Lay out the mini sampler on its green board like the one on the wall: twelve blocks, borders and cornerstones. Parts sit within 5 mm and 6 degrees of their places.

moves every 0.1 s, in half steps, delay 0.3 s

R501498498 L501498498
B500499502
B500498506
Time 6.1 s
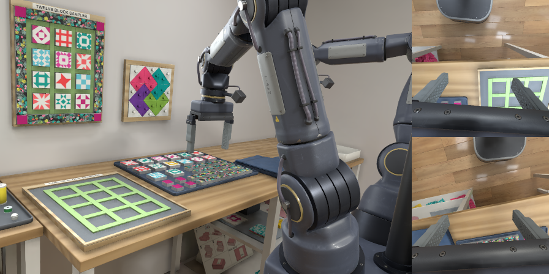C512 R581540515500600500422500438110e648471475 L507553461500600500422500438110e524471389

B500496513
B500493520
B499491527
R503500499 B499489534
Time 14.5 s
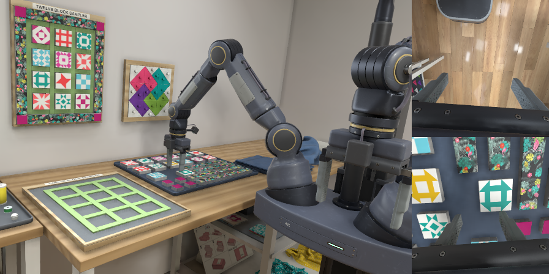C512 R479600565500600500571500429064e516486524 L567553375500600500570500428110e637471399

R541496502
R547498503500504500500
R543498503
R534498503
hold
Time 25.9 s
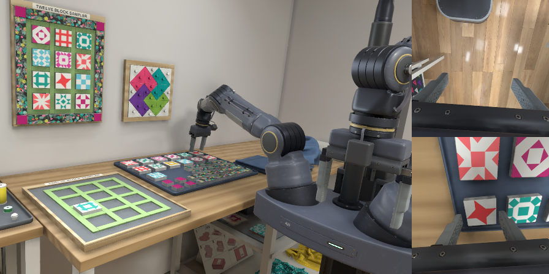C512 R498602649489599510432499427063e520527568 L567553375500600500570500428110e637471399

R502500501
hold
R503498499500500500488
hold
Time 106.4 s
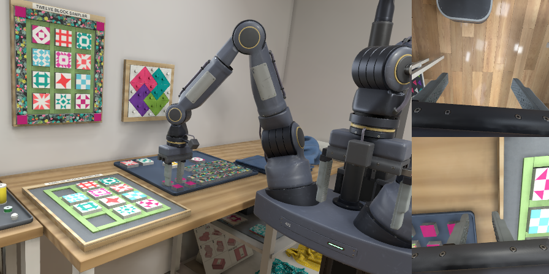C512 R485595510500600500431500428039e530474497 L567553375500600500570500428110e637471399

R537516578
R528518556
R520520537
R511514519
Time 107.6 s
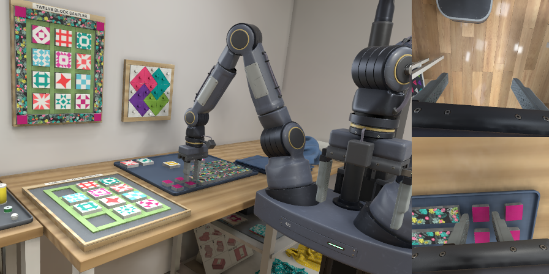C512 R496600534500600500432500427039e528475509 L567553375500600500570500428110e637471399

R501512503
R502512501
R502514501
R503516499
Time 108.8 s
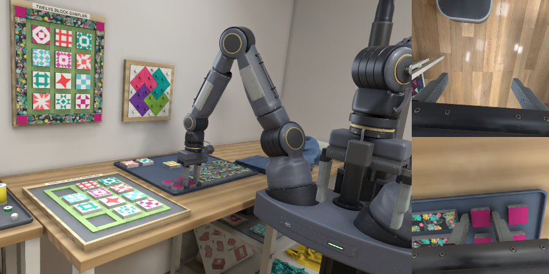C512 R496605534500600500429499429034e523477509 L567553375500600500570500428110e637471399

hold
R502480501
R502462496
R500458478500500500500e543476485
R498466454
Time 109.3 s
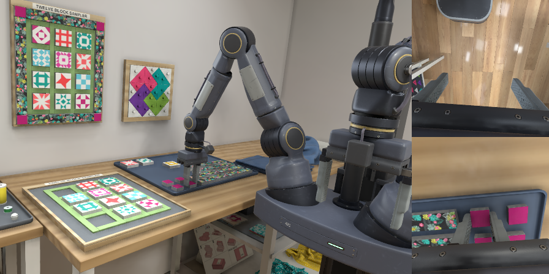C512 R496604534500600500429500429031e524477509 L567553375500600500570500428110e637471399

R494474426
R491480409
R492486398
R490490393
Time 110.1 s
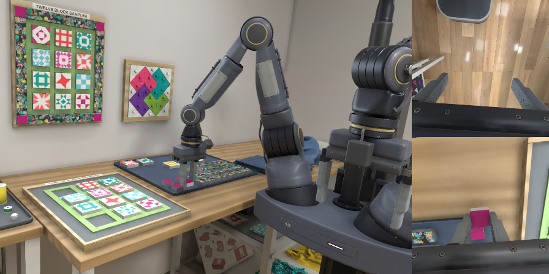C512 R493595504500600501429500429031e536471495 L567553375500600500570500428110e637471399

R493506405
R494508421
R495510442
R497510461
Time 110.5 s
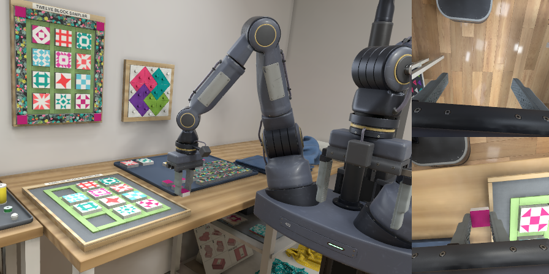C512 R491596483500600501430501429031e536473481 L567553375500600500570500428110e637471399

R498506481
hold
R502500501
hold
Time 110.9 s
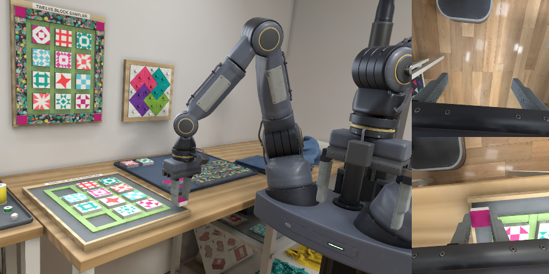C512 R490598474500600501430500429031e535476475 L567553375500600500570500428110e637471399

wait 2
R502506501
R501514503
R501516503
R502514501
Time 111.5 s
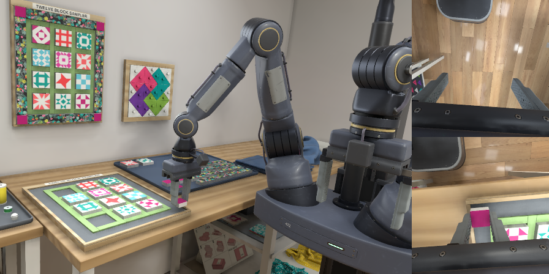C512 R490598474500600500430500429031e535476475 L567553375500600500570500428110e637471399

R504510497
R505508498500498500510
R504502500499498502508
R504500502
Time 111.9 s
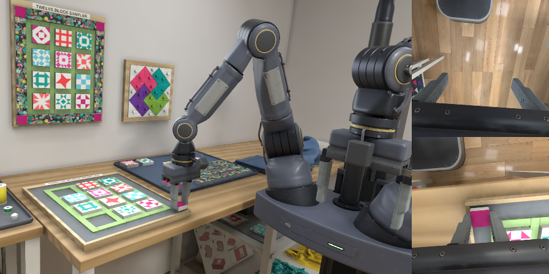C512 R490602474500600500430500429031e533477474 L567553375500600500570500428110e637471399

hold
hold
hold
hold
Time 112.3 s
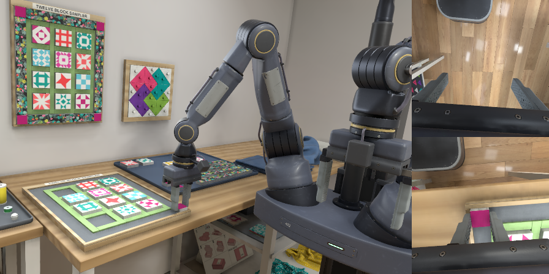C512 R490602473499600500430499428035e533477474 L567553375500600500570500428110e637471399

hold
R502482501
R502468505
R503464526
R505472554500502500525
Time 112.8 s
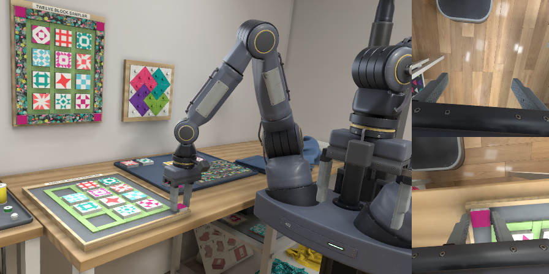C512 R490601473499600500430500428039e533477475 L567553375500600500570500428110e637471399

R506480583
R508486602
R507488613
R510490612
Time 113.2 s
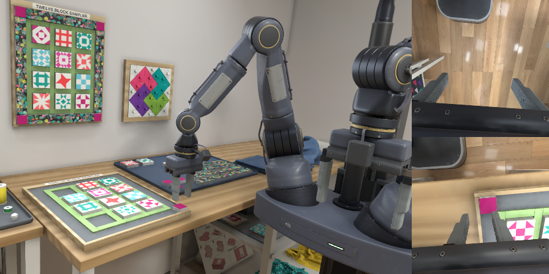C512 R491595483499600500430499429039e537473483 L567553375500600500570500428110e637471399

R510492612501502498500
R509494614
R508494615
R510496616
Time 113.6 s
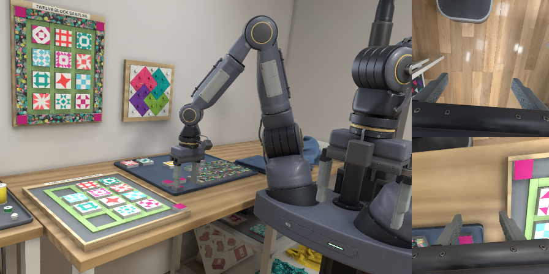C512 R493594506500600499430499429064e537471498 L567553375500600500570500428110e637471399

R511496614502502501500
R509498614
R509498614
R510498616
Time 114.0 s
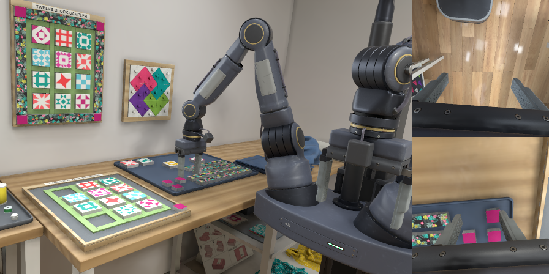C512 R494593530500600500429500430064e536471509 L567553375500600500570500428110e637471399

R509500618
R511502614500502500500
R510502616
R511502614
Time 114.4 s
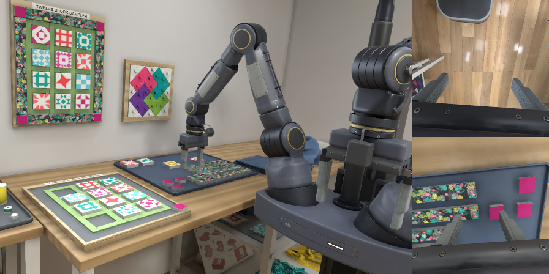C512 R495593552500600500429500430064e529475514 L567553375500600500570500428110e637471399

R511502617
R512504615
R511506614502502501500
R511508617
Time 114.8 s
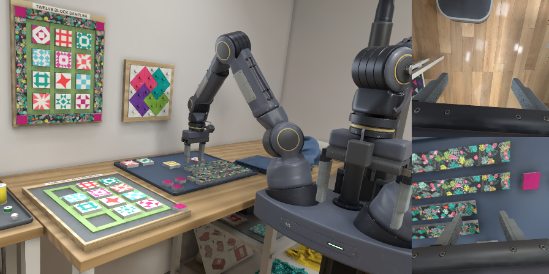C512 R497593576500600499428500431064e518483521 L567553375500600500570500428110e637471399

R511510613
R511512613500502500500
R509514600e481570566
R509516582
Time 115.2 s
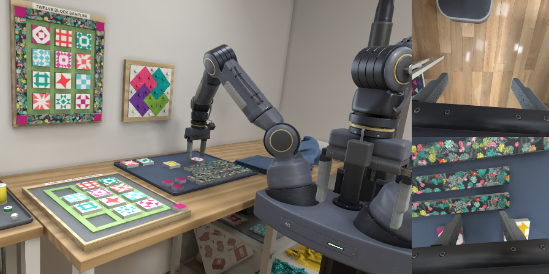C512 R499595599500600500428500431064e511495534 L567553375500600500570500428110e637471399

R507518559
R506518538
R502510519
R502502505
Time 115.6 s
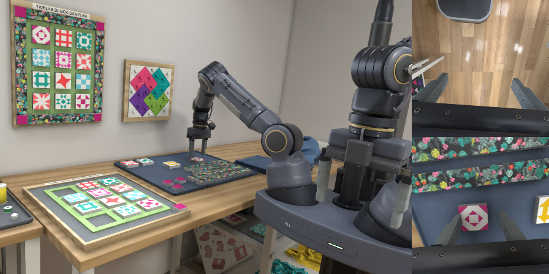C512 R500599617500600499427500432064e508508547 L567553375500600500570500428110e637471399

hold
hold
hold
hold
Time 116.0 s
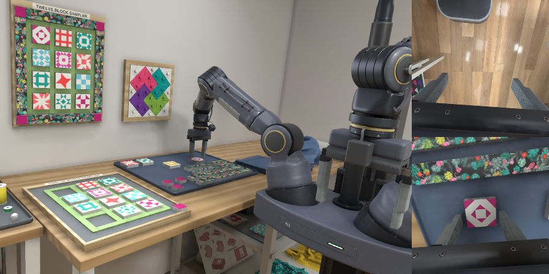C512 R500601619500600500427500432064e508510549 L567553375500600500570500428110e637471399

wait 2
R501498498
hold
R503498499
hold
R503504499
R503514499
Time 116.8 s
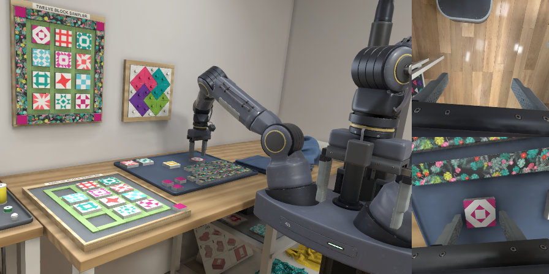C512 R500600619500600500427500432064e508510548 L567553375500600500570500428110e637471399

R503520499
R503520499
R503514499
hold
hold
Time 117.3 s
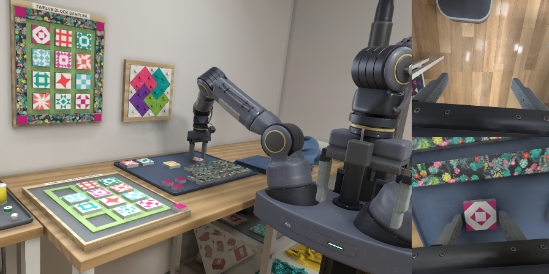C512 R500604619500600500427500432064e508512549 L567553375500600500570500428110e637471399

R502498501
R502498501500500500487
hold
hold
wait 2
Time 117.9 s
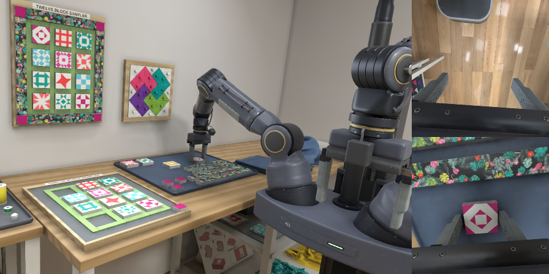C512 R500605619500600500427500432064e508512549 L567553375500600500570500428110e637471399

hold
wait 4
R501480498
R500462496
R490454479
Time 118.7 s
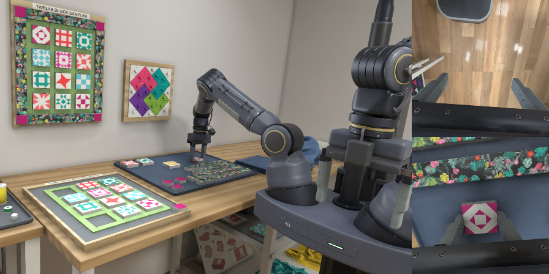C512 R500605619500600500427500432056e508512549 L567553375500600500570500428110e637471399

R477460460
R458468435
R448472416
R443478407500498500500
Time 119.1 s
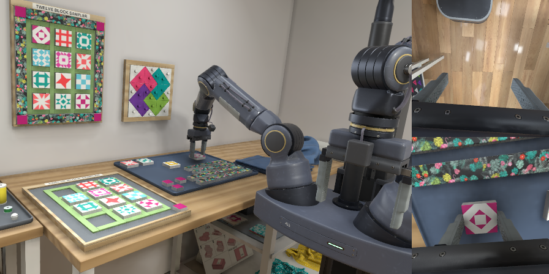C512 R499598617500600500427500432056e508506545 L567553375500600500570500428110e637471399

R441482402e494464430
R439486401e493470432
R438488400
R439492401
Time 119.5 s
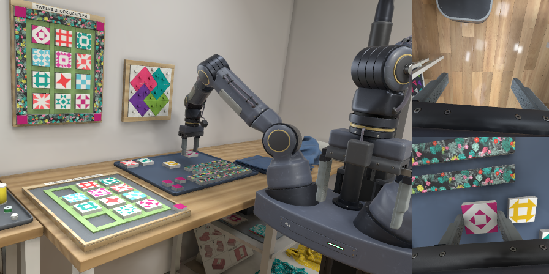C512 R488594600500600500428500431056e507497531 L567553375500600500570500428110e637471399

R439492401500498500500
R439494401
R440494404
R439498401499498502500
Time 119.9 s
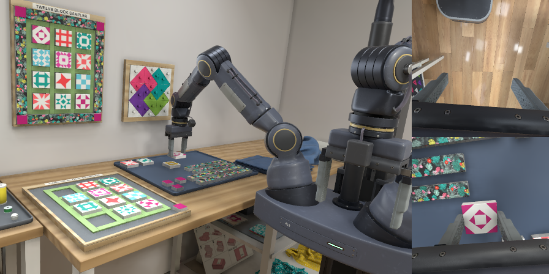C512 R475592579500600500428500431056e507492519 L566553375500600500570500428110e637471399

R441498402e491502446
R440500399e487506445
R439498401
R439500403
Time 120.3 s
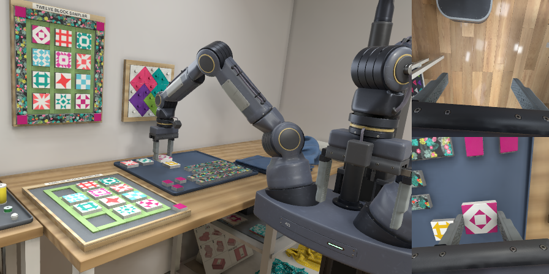C512 R462591559500600500429500430056e506491508 L567553375500600500570500428110e637471399

R440502404500498500500
R439502401
R440502404
R440504404497498501500
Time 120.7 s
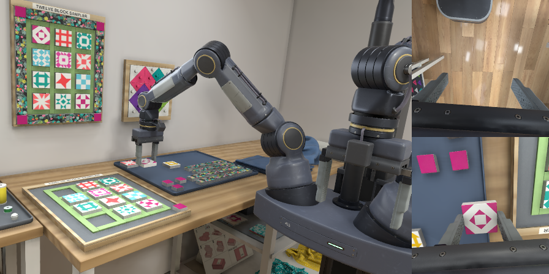C512 R449592539500600500429500430056e503493498 L567553375500600500570500428110e637471399

R439506401
R448508416
R456508427e481540462
R468510447e485534471
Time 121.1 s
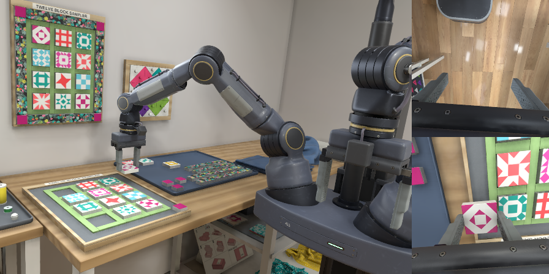C512 R436593519500600500430500429056e500499490 L567553375500600500570500428110e637471399

R478510463e491524482
R489506481
hold
hold
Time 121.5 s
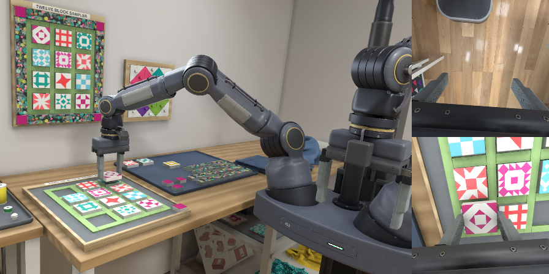C512 R428595505500600500430500429056e496506484 L567553375500600500570500428110e637471399

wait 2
B501500500
B509499500
R503498499 B524496500
B540494500
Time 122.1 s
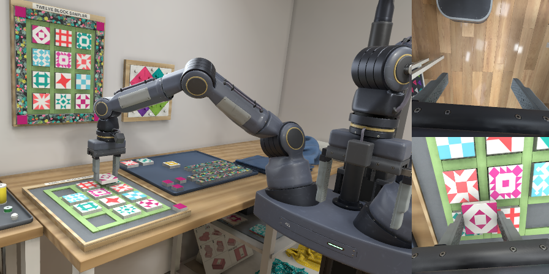C512 R427596504500600499430500429056e496507484 L567553375500600500570500428110e637471399

B551492500
R497502496503500499500 B555491500
R502498501 B552492500
B541494500
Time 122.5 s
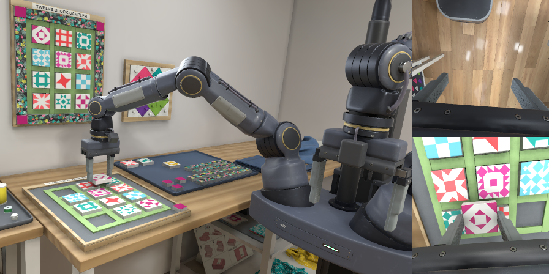C512 R418595497500600499430499429056e485507475 L558553368500600500570500428110e626471391

B526496500
hold
hold
hold
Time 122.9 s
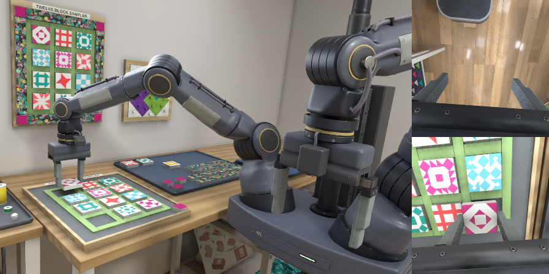C512 R401596486500600501430501429056e470506465 L541554356500600500570500428110e612471381

hold
hold
hold
hold
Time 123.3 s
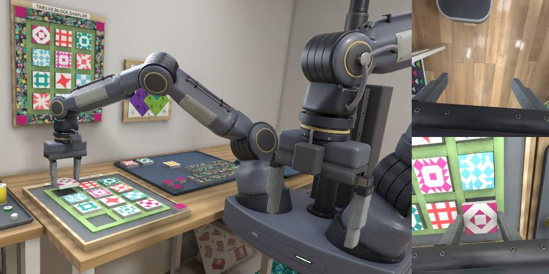C512 R401595486500600500430500429056e470507465 L541553357500600500570500428110e612471381

R504514502
R503532504
R503536504
R501522503500500500510
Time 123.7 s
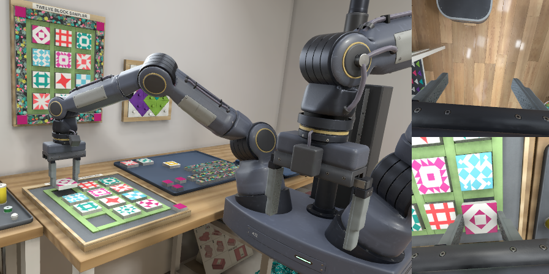C512 R401596485500600500430500429056e470507465 L541553356500600500570500428110e612471381

R502508501500500500507
R503500499
hold
hold
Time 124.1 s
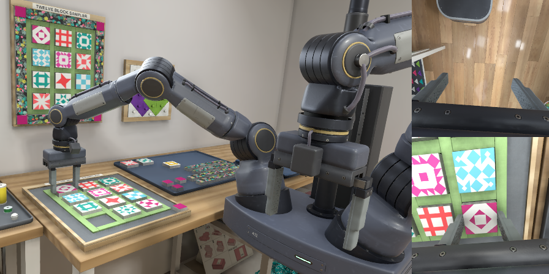C512 R401602486500600500430500429056e468510465 L541553356500600500570500428110e611471381

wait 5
R504498502
hold
hold
hold
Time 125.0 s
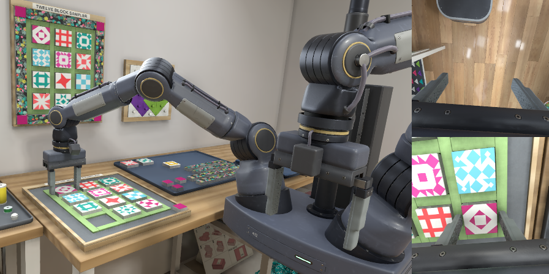C512 R401602486500600500430500429063e468510465 L541553356500600500570500428110e612471381

R502480501
R505466504499500502500
R510462525
R517472551
R526478579
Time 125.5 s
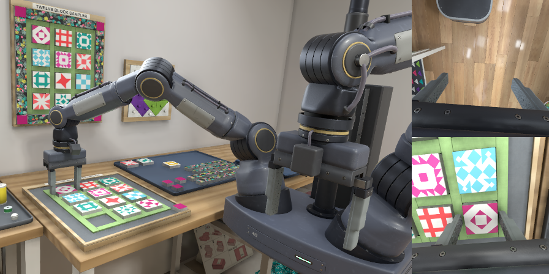C512 R401600486500600500430500429063e469508465 L541553356500600500570500428110e611471381

R531484596
R533486605
R534490608
R537492612e499498548
